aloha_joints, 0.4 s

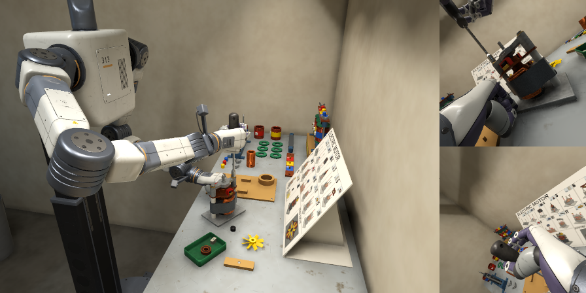R joints 65 41 -96 109 120 13 35, 493 63 314, -15 98 -10, 99 15 -6, 25, tips 15 23 125, 26 63 126, 5 64 126, -10 43 56, -22 41 51. L joints -21 -4 -10 95 -12 2 4, 462 90 16, 63 -11 -77, -76 13 -64, 0, tips 21 -44 80, 17 -50 125, 6 -44 74, -10 -41 66, -22 -39 60. Torso joints 905. Base. Camera 668 -846 644, -22 89 -39, 97 24 -1
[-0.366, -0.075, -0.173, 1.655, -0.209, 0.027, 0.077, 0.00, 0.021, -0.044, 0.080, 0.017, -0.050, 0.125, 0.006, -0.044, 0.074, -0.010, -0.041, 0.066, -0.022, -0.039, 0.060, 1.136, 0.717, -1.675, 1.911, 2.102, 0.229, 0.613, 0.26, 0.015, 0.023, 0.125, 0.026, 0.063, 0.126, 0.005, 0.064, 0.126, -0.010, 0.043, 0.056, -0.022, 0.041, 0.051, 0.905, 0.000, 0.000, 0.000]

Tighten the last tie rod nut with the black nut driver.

[-0.346, -0.073, -0.165, 1.608, -0.208, 0.025, 0.077, 0.00, 0.021, -0.044, 0.080, 0.016, -0.046, 0.123, 0.006, -0.044, 0.074, -0.010, -0.041, 0.066, -0.022, -0.039, 0.059, 1.245, 0.654, -1.883, 2.021, 2.446, 0.679, 0.362, 0.10, 0.019, 0.069, 0.104, 0.020, 0.039, 0.116, 0.005, 0.039, 0.113, -0.010, 0.044, 0.056, -0.021, 0.041, 0.051, 0.904, 0.000, 0.000, 0.000]
